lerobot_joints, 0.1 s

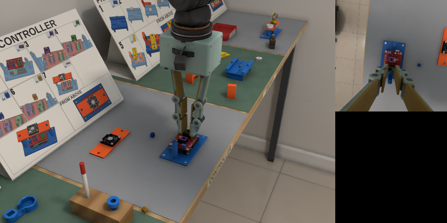R joints 20 63 63 0 54 -110, 980 -337 58, 0 1 -100, 100 0 0, 19. Torso joints 197. Camera 661 365 587, 40 -74 -54, -88 -47 -1
{"j1.pos": 19.7, "j2.pos": 62.8, "j3.pos": 62.7, "j4.pos": 0.4, "j5.pos": 54.4, "j6.pos": -109.8, "grip.pos": 11, "t1.pos": 196.9}

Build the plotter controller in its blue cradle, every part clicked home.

{"j1.pos": 19.7, "j2.pos": 63.3, "j3.pos": 62.7, "j4.pos": 0.5, "j5.pos": 53.9, "j6.pos": -109.8, "grip.pos": 0, "t1.pos": 196.8}
